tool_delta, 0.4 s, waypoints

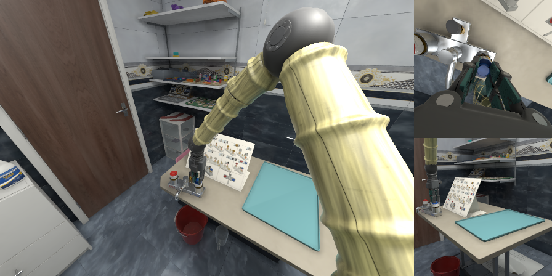R -49 583 546, -1 100 1, 93 1 -37, 24. Base. Camera 705, 0 51 86, 100 0 0

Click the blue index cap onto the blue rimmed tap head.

R500500518500499500491 B500500500
